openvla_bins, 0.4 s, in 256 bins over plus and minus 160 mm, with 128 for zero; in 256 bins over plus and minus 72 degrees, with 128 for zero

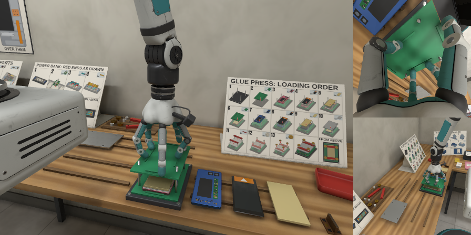R -41 91 547, -5 95 32, -97 -12 20, 72, tips 0 -45 146, 89 -29 145, 24 36 146, -23 36 146, -90 -29 145. Base. Camera 361, 4 -95 -32

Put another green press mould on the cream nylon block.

126 151 136 128 128 128 92 128 128 128 128 128 128 128 128 128 128 128 128 128 128 128 128 128 128
